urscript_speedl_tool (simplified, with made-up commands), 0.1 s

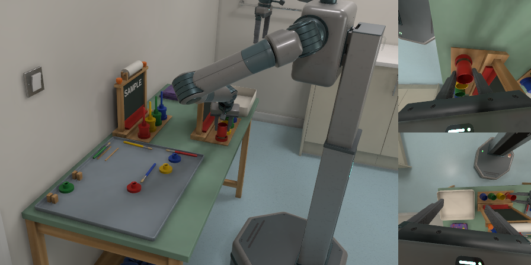R 351 481 2059, 0 100 0, -46 0 -89, 128. L 160 840 1701, 2 88 47, -100 0 3, 48. Base. Camera 1671, 3 46 89, 100 -6 0

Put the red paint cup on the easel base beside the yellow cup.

right: speedl(in_tool([0.000, 0.000, 0.000, 0.00, 0.00, 0.00]), a=5)
right: rq_move(0)
left: speedl(in_tool([0.030, -0.003, 0.035, 0.00, 0.00, 0.00]), a=5)
left: rq_move(164)
set_base([0.000, 0.000, 0.00])
